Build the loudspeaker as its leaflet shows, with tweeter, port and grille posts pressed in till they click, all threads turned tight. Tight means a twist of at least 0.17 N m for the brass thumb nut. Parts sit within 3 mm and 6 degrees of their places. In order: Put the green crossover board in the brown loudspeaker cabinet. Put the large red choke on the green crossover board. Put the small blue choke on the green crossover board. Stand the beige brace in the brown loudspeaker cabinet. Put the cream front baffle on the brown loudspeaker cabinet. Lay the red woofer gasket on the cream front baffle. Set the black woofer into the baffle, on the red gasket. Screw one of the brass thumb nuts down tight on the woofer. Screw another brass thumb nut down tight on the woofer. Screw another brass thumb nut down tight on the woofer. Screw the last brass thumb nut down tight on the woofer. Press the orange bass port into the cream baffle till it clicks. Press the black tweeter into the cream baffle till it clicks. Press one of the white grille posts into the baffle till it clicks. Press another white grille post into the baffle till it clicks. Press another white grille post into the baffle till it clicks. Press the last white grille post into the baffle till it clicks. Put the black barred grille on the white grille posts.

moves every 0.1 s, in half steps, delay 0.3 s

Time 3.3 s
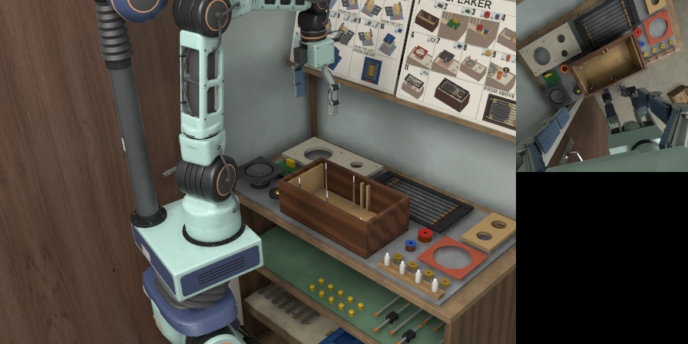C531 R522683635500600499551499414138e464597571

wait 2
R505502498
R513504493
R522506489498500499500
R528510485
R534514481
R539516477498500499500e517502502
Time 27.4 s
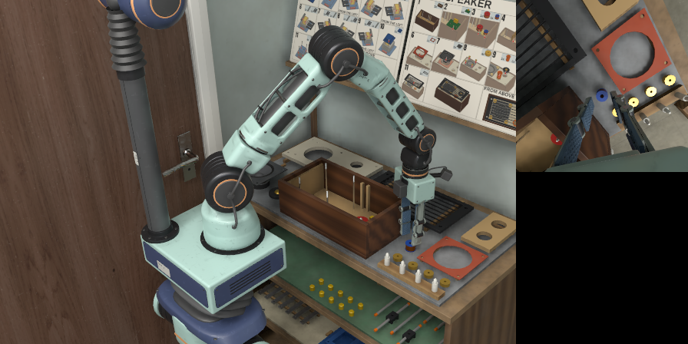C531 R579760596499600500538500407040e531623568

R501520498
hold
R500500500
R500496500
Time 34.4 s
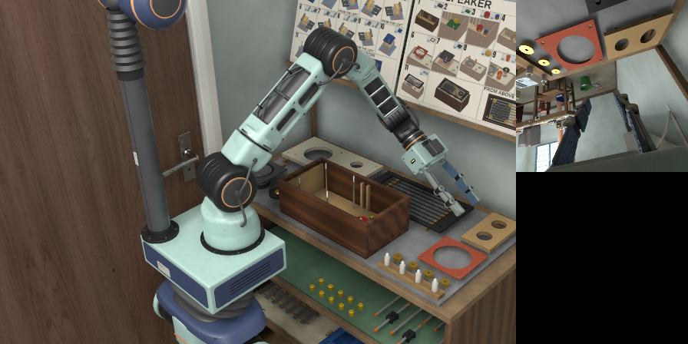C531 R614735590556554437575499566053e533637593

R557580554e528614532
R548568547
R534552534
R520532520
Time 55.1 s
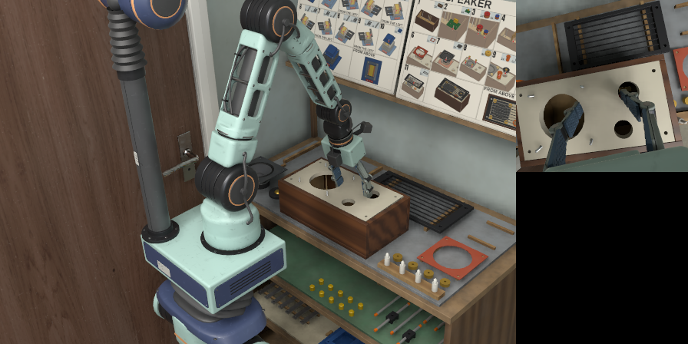C531 R546742629519596520573500431087e495603577

R576490434494504508460
R582500429492504507460
R585500429492502507460
R584500426492502507460
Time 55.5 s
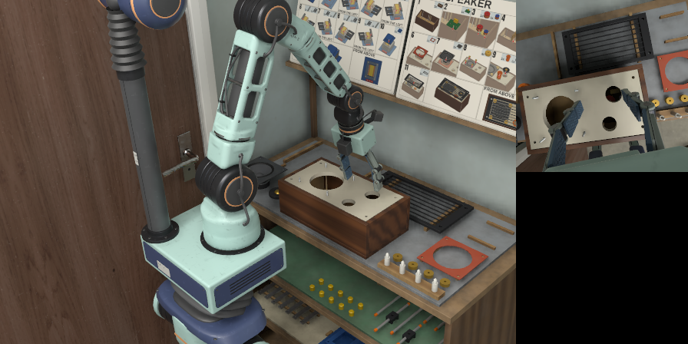C531 R555734621516597518572501430088e498603571

R583500428492504507460
R582500429492504507500
R582500429492502507500
R584500426492502507500
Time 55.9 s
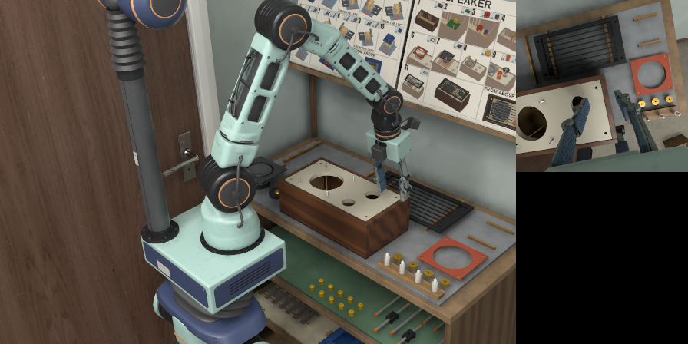C531 R576734604510599511570501429037e508607568

R585502429494504505500
R581508431494504505500
R579520430491502506500
R574540436492502504500
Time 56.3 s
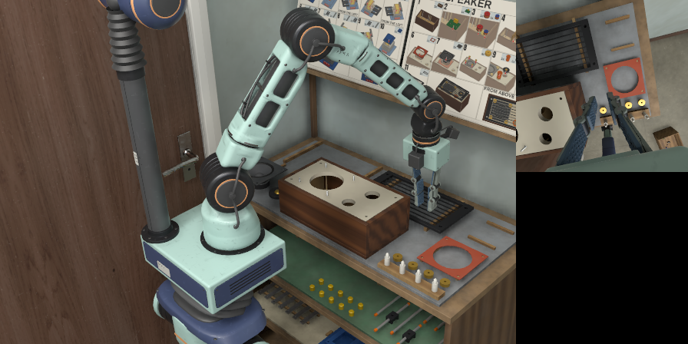C531 R592734591505600507569501427025e521614566

R563562447495502504500
R544580463496502502500
R527590475
R513574490498500499500
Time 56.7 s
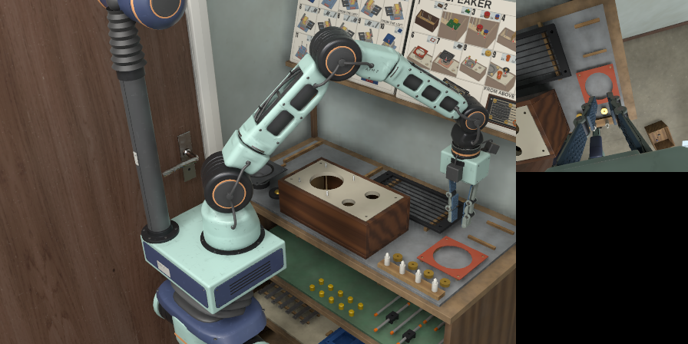C531 R610742575500600501567501426025e535626563

R504552498
R500526503
hold
hold
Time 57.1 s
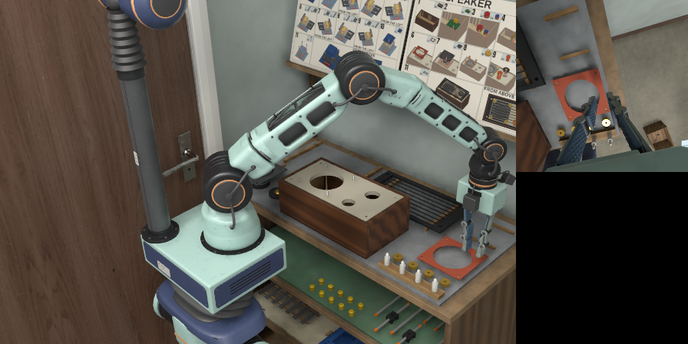C531 R613757572499600500567500426025e543636563

R500500500
R500504500
R497516500
R497530500
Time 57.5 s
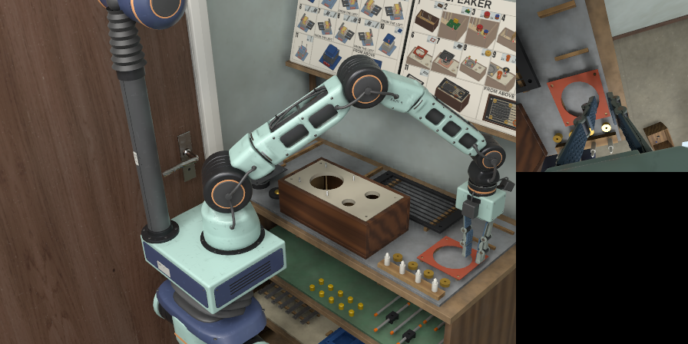C531 R613758572500600500567500426025e543637563

R499538502
R502534501
R500520500
R500506500
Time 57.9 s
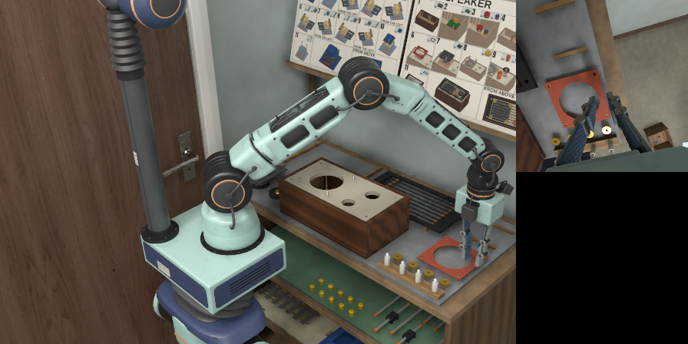C531 R613763572499600500567500426025e545640564

hold
R500500500500500500488
hold
hold
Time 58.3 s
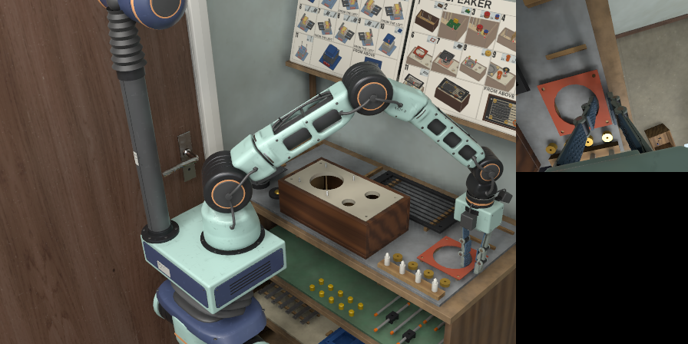C531 R613767572500600500567500426025e546641564

hold
R500496500
R500476500
R499452502500500500497
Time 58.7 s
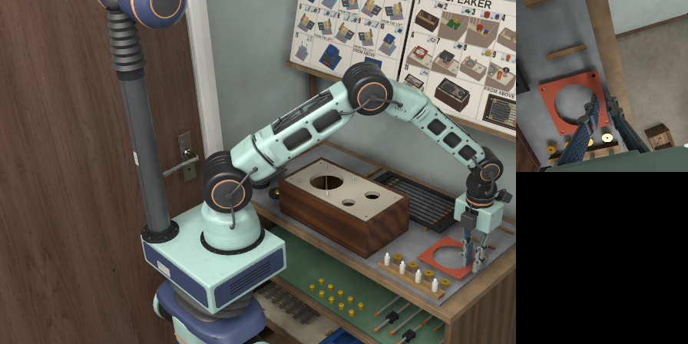C531 R613767572500600500567500426015e546641564

R494424505
R487406510
R473400522
R458410536
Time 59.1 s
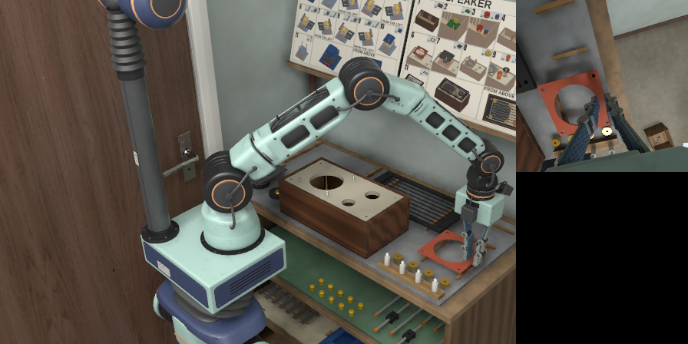C531 R613757573500600500567500426015e542635564

R438430551
R425450561
R418472568
R414488570
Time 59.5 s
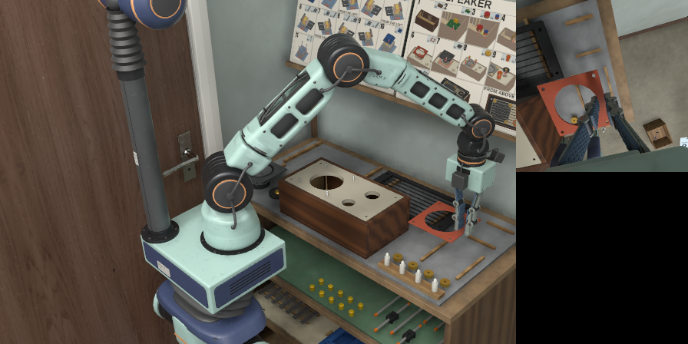C531 R602737582500600500567500426015e530622566

R412498571
R412500571
R415500571
R414500570
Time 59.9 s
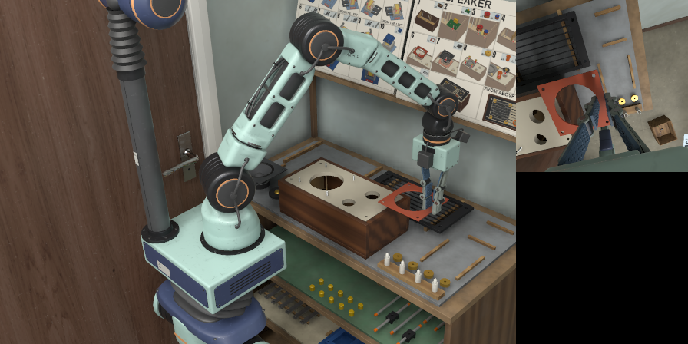C531 R583734597500600499567499426015e518613571

R412500571
R412500571
R414500570
R414502570
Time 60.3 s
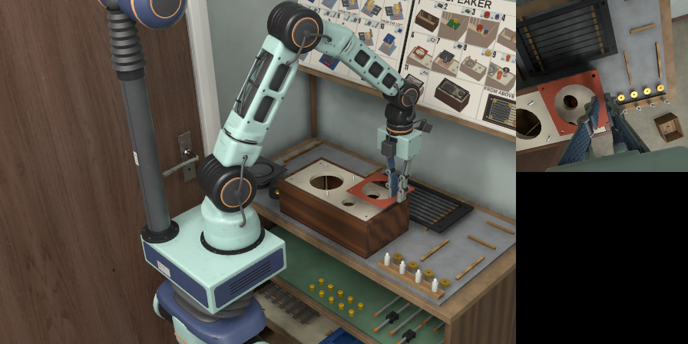C531 R566734610500600499567499426015e508608576

R416500570
R421500563
R437500550
R456500534
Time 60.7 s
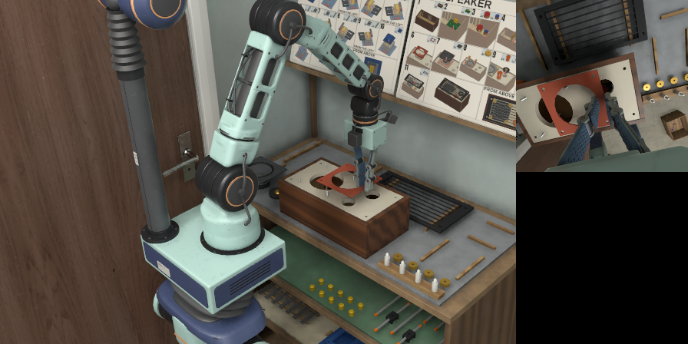C531 R548734625500600499567499426015e500606580

R479500517
R494500505
hold
hold
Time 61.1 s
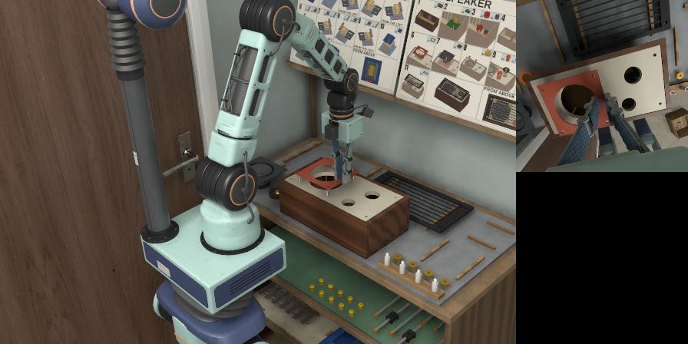C531 R538734633500600499567499426015e496606582

R500512500
R500520500
R500520500
R500516500
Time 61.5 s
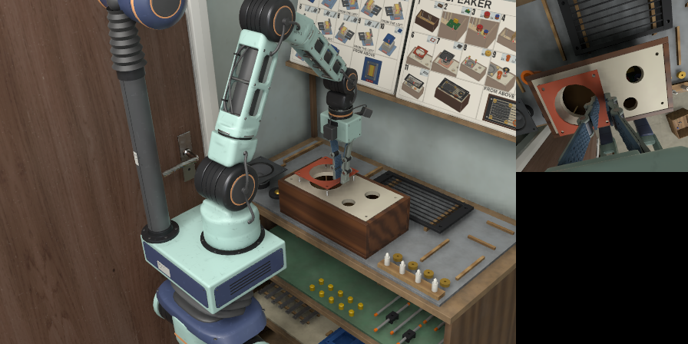C531 R538736632500600500567500426015e497606583

R500516500
R500516500
R500510500
hold
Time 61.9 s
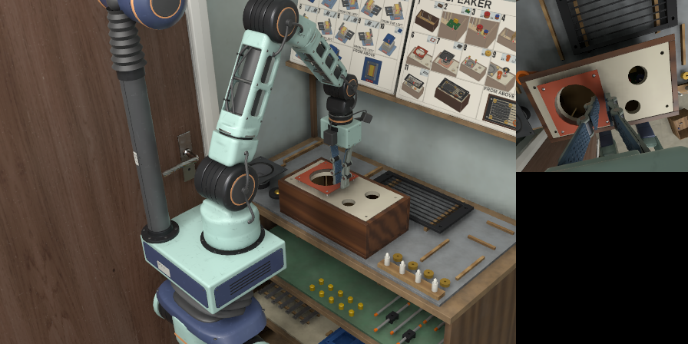C531 R538739633500600500567500426015e499607585

hold
R500502500500500500509
hold
hold
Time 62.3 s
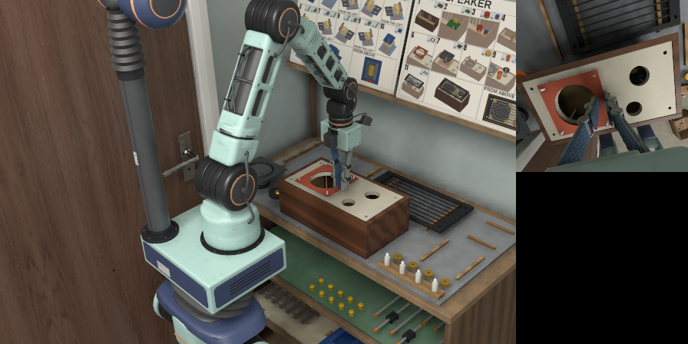C531 R538740633500600500567500426015e499608585

hold
R500490500
R499470502
R490456510499500502500
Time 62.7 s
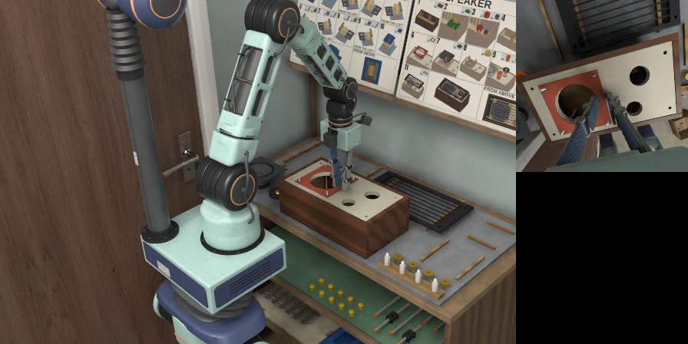C531 R538740633500600500567500426023e499608585

R473454525498500503500
R453468545496500505540
R434488560494500505540
R425502571492500507540
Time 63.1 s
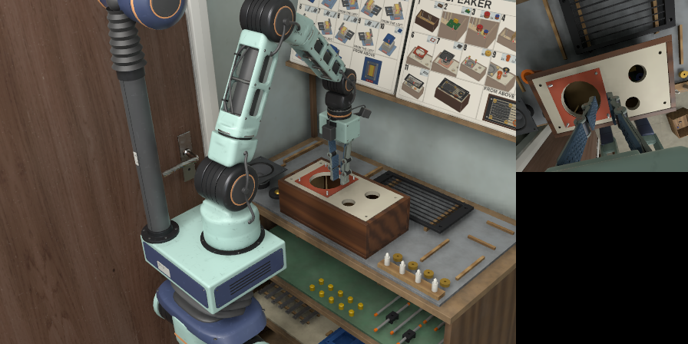C531 R534731636499600499567500426024e495605583

R420506575494500508540
R420506575494500508540
R419506576494500508540
R420508575494500508540
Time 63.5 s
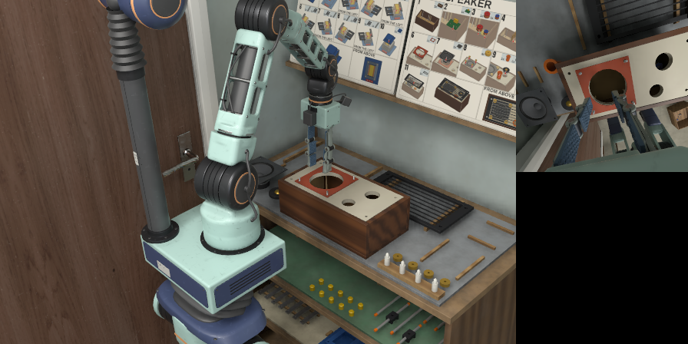C531 R520731649495600494567499426061e493608591

R418506574496500509540
R419506576496500509535
R419508576494500508500
R421516573494500508500
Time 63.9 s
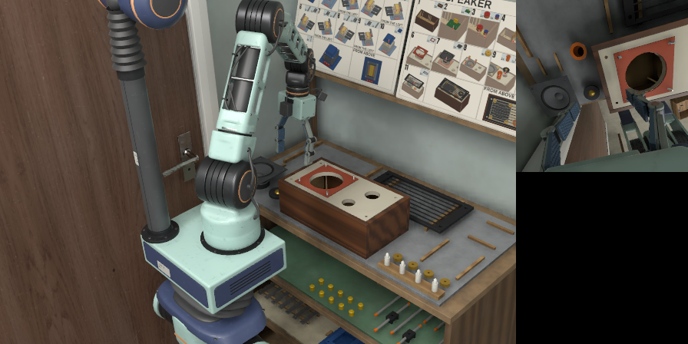C531 R500733667488599488567499426124e491614603

R425530568494500508500
R438550558497500508500
R457572543498500506500
R475576523
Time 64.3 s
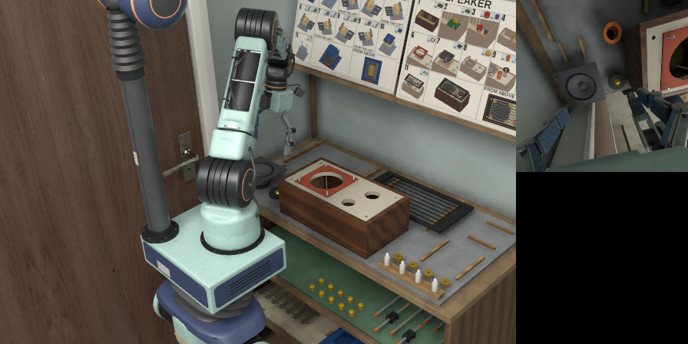C531 R483738683483597483567498426138e488625617

R490562510
R499536502
R500516500
hold
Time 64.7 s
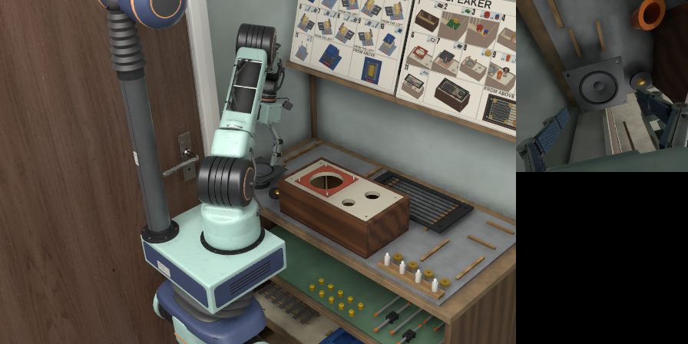C531 R478752687481597482567499426138e488636626

hold
hold
R500512500
R500524500
R500530500
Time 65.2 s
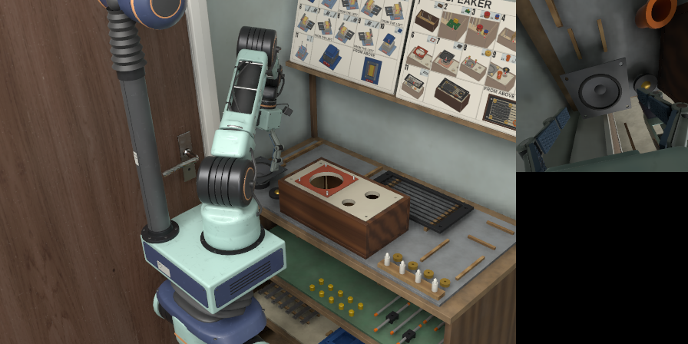C531 R478753687481597482567499426138e488637626

R500526500
R500516500
hold
hold
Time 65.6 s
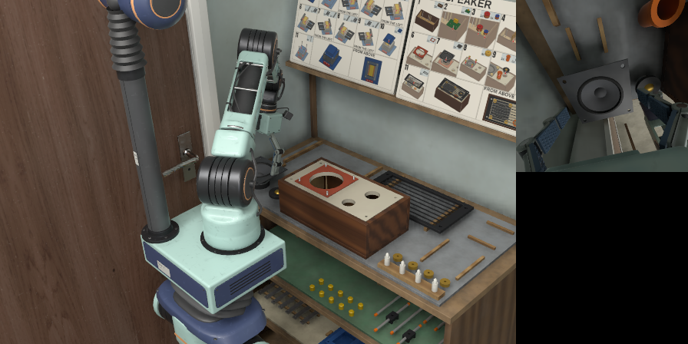C531 R478758687481597482567499426138e488640628

R500500500500500500482
R500500500
hold
hold
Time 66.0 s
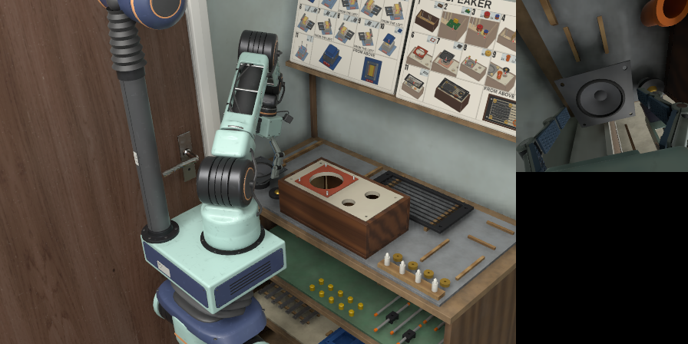C531 R478759687481597482567499426138e488640628

hold
hold
R500496500
R500480500500500500490
